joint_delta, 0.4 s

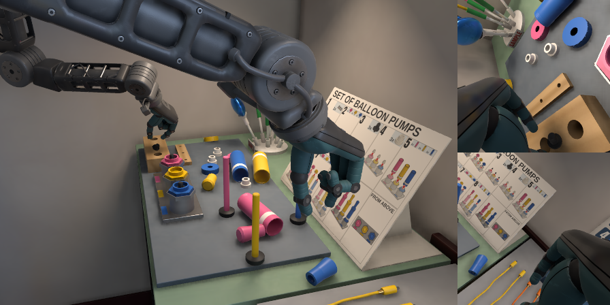R joints 51 80 -76 90 91 -29 -10, 524 -490 1014, -1 1 -100, 96 27 -1, 14, tips 15 26 124, 15 68 125, 7 43 74, -10 40 66. L joints -6 16 -27 104 -25 -89 32, 378 250 866, -32 43 -84, -94 -26 23, 15, tips 15 -26 125, 15 -67 125, 6 -43 74, -10 -40 66. Torso joints 531. Base. Camera 282 -913 1285, 25 89 -38, 96 -27 -1

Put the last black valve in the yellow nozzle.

R500500500500500500500501t500500500i500500500r500500500 L501490501458495529526487t500489498i501508497m500500497r500500497 B500500500
